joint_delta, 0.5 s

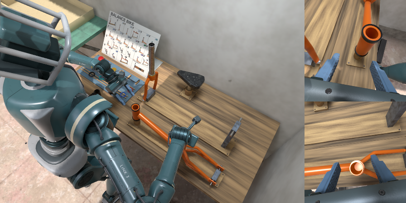R joints 97 114 -114 130 -111 49 15, 329 -440 208, 50 5 -87, 10 -99 0, 64. L joints 50 31 -78 114 -115 51 -14, 344 -65 164, 1 -70 -72, -100 -2 0, 66. Torso joints 399. Base. Camera -114 -582 1106, 45 35 -82, 61 -79 0

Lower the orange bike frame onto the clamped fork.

R500499498499498498501500 L474418461447417482546500 T501 B500500500
